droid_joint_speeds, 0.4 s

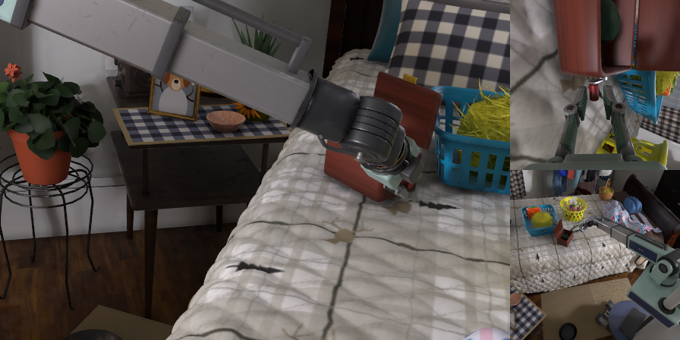R joints 17 71 157 157 57 -53 -166, 884 -92 738, 60 52 -61, 58 25 78, 24. Torso joints 646. Base. Camera 337 -1024 1208, 27 87 -41, 96 -27 8

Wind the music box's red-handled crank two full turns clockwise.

[0.00, 0.00, -0.004, -0.004, 0.00, 0.02, 0.01, 1.00, 0.000, 0.000, 0.000, 0.000]
